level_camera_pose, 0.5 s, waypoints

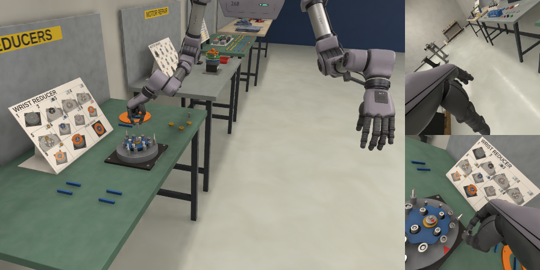R -286 575 1227, 0 100 0, -100 0 -8, 3, tips 14 33 124, 21 58 125, 5 45 63, -12 43 56, -28 39 51. L 488 392 776, 0 100 0, 25 0 97, 96, tips 15 12 123, 26 -105 124, 5 -106 125, -16 -106 122, -40 -102 103. Base. Camera 692, 1 46 89, 100 -3 0
R428644557500600500400500492003t500500500i500500500m500500500r500500500l500500500 L622598444500600500525500597096t500500500i500500500m500500500r500500500l500500500 B500500500

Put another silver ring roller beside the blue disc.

R419644532500600500400500492000t503510497i499490496r500499501
